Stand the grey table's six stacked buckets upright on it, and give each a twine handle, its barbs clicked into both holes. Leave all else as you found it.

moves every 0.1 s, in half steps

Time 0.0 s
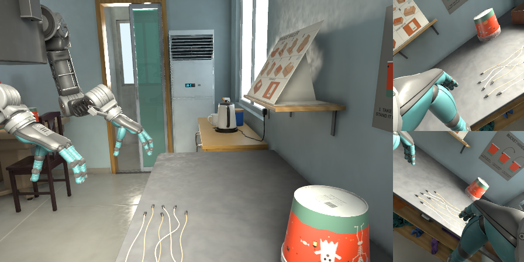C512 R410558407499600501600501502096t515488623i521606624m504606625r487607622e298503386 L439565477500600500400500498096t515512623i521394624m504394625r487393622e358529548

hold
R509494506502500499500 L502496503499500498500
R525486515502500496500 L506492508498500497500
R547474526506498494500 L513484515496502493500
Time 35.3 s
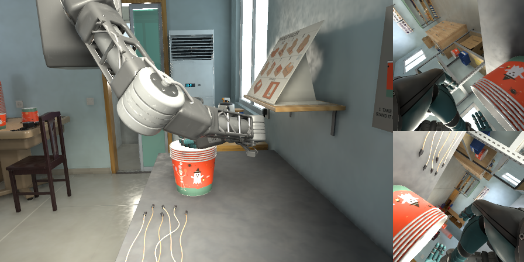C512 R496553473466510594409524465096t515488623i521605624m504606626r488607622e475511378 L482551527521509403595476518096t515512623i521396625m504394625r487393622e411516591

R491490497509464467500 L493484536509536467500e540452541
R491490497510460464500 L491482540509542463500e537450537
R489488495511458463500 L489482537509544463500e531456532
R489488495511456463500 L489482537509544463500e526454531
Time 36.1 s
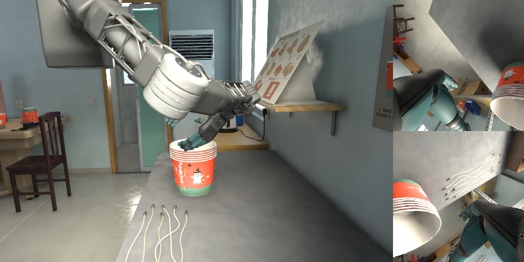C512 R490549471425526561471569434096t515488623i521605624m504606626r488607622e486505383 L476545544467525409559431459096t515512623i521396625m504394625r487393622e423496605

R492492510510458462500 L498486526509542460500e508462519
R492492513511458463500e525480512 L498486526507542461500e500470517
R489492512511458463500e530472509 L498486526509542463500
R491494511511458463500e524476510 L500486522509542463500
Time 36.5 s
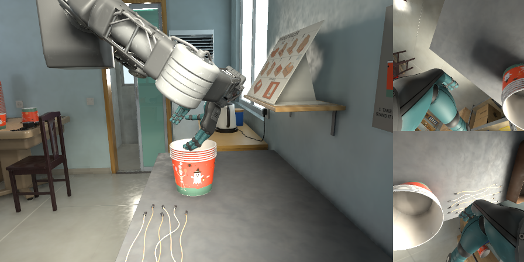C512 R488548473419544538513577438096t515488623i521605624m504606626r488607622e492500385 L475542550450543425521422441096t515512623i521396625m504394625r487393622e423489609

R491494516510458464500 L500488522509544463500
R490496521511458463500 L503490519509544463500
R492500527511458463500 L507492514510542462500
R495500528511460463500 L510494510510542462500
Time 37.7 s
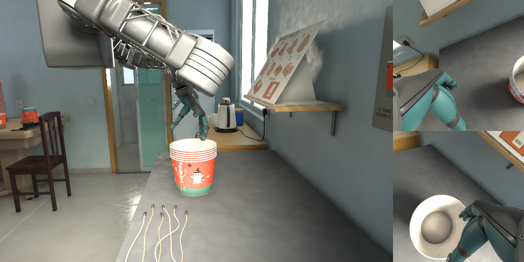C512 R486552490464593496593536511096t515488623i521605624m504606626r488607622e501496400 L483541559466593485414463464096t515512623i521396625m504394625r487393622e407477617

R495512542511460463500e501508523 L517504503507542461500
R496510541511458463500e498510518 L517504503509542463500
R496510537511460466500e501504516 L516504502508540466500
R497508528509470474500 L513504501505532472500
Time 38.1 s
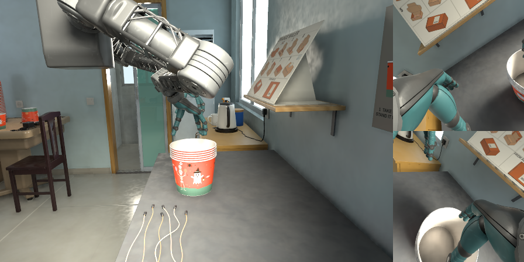C512 R486554500494600498589506545096t515488623i521605624m504606626r488607622e502497405 L488543560493600499400493496096t515512623i521396625m504394625r487393622e399473618

R499506520507480481500 L509502503502520482500
R500504510503490491500 L504502502500510490500
hold
hold
hold
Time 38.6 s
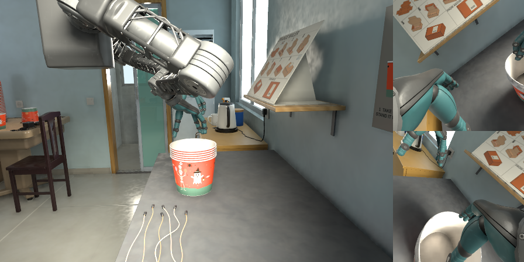C512 R486555502500600499586500550096t515488623i521605624m504606626r488607622e502497406 L489543561500600500400500503096t515512623i521396625m504394625r487393622e396471618

R500510500
R502524499
R502544499
R503558498e490514500
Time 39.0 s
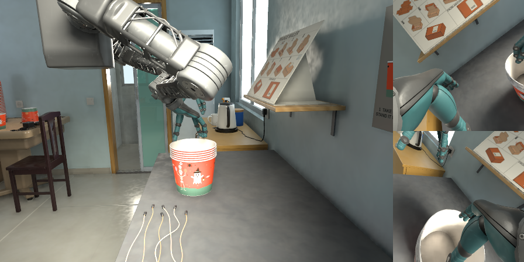C512 R487560502500600499586500550096t515488623i521605624m504606626r488607622e501499405 L489543561500600500400500503096t515512623i521396625m504394625r487393622e396471618

R504564499e488516501
R504562499e488516501
R502548499
R502530499
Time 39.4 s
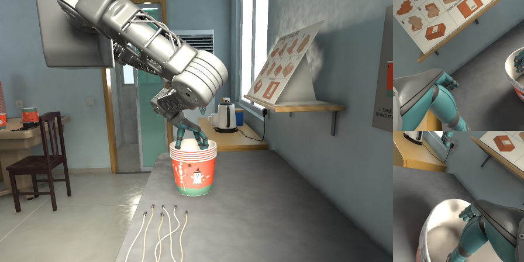C512 R487573501500600499586500550096t515488623i521605624m504606626r488607622e498502406 L489543561500600500400500503096t515512623i521396625m504394625r487393622e396471618

R502514499
hold
R500500500
hold
Rt500496499i501503499m500507499r499507498
Rt499489495i502503499
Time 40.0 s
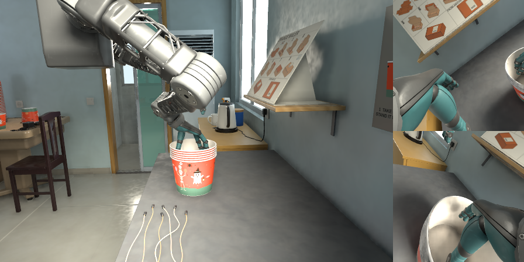C512 R487575501500600500586500550096t515487623i521606624m504608626r487608621e498503406 L489543561500600500400500503096t515512623i521396625m504394625r487393622e396471618

Rt499487494m500507498r498506498
Rt499489495i501503499m500507498r498506497
Rt499491496m500507498r499506497
Rt499494497i500503499m500507498r499506497
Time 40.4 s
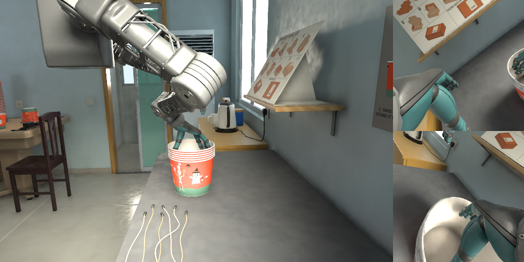C512 R487575501500600500586500550096t514475618i523610623m504618623r485617618e498503406 L489543561500600500400500503096t515512623i521396625m504394625r487393622e396471618

Rt499494497i500503499m500507498r500506497
Rt500495497m500507497r500506497
Ri500503499m500507497r500506496
Rt500494497i500503499m500506497r499506496
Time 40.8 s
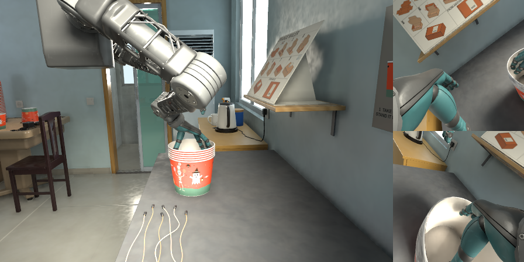C512 R487575501500600500586500550096t513476618i523613621m504625621r485623615e498503406 L489543561500600500400500503096t515512623i521396625m504394625r487393622e396471618

Rt499493496i501503499
Rt498493496m500506497r498506496
Rt498494497i500503499m500506497
Rt499493496r498506496
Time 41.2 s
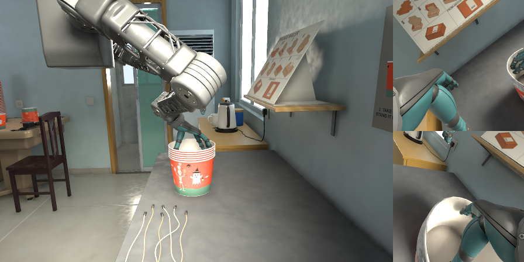C512 R487575501500600500586501550096t511477618i524615620m504626621r485624614e498503406 L489543561500600500400500503096t515512623i521396625m504394625r487393622e396471618

Rm500506497r498506496
R503494501t501494497i500503499m500506497
R500484500
R500460500
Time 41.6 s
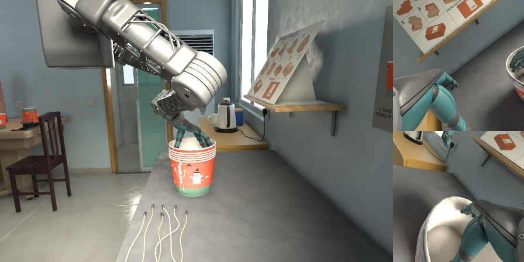C512 R487572501500600500586500550096t510479619i523618619m504627620r484626613e498502406 L489543561500600500400500503096t515512623i521396625m504394625r487393622e396471618

R500432500e517476496
R500408500e522466497
R500394500e523464499
R497390499e524464503
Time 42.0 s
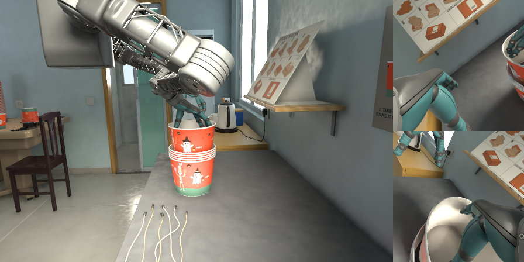C512 R487552501500600500587500550096t510479619i523617619m504628620r484626612e502496405 L489543561500600500400500503096t515512623i521396625m504394625r487393622e396471618

R497390499e523464506
R500406500e518468509
R500434500e513476508
R498462501
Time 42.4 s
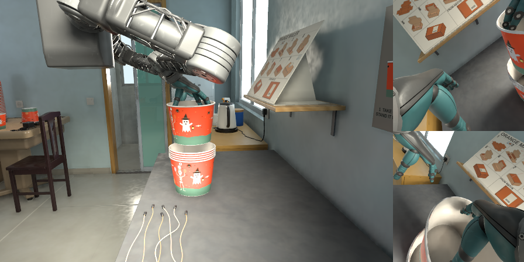C512 R487534501500600500587500550096t510479619i523617619m504628620r484626612e506489406 L489543561500600500400500503096t515512623i521396625m504394625r487393622e396471618

R498484501
hold
hold
R517502486500508500500 L490500490500496500500
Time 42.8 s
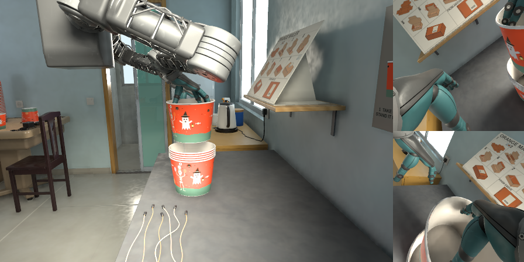C512 R488533501500600500587500550096t510479619i523617619m504628620r484626612e506489407 L489543561500600500400500502096t515512623i521396625m504394625r487393622e396471618

R538502470500520500500 L483500475500490500500
R562504446500534500500 L485504442500480500500
R583506430502544499500e488488436 L493508415500468500500
R592508418500548500500e486482432 L505518397500458500500
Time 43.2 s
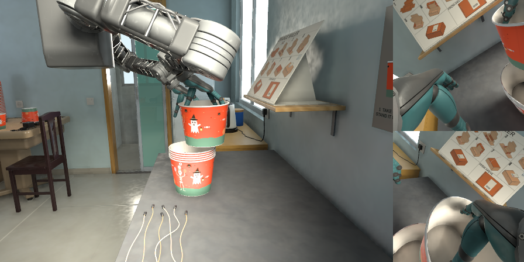C512 R500534491500600500596500529096t510479619i523617619m504628620r484626612e504488396 L486544550500600500401500488096t515512623i521396625m504394625r487393622e403480616

R591508417500550500500e483486439 L510532394500454500500
R580518415500550500500e478492442 L513546397500452500500
R568528408499550498500e474496443 L511554398501454502500
R554540401499550498500e469498444 L510544394501466502500
